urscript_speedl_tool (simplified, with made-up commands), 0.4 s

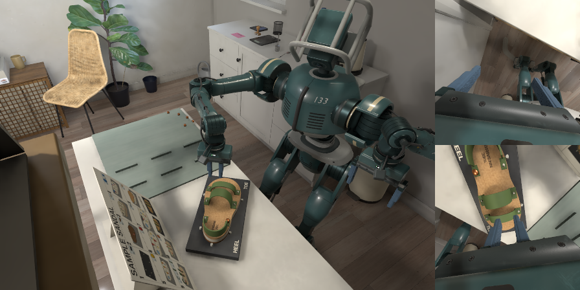R -21 709 708, -1 100 -1, -98 0 18, 26. L 429 624 545, 0 100 0, -66 0 75, 110. Base. Camera 876, -1 63 77, 100 2 0

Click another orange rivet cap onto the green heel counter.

right: speedl(in_tool([-0.207, 0.114, 0.011, 0.00, 0.00, 0.00]), a=5)
right: rq_move(194)
left: speedl(in_tool([0.000, 0.000, 0.000, 0.00, 0.00, 0.00]), a=5)
left: rq_move(0)
set_base([0.000, 0.000, 0.000])
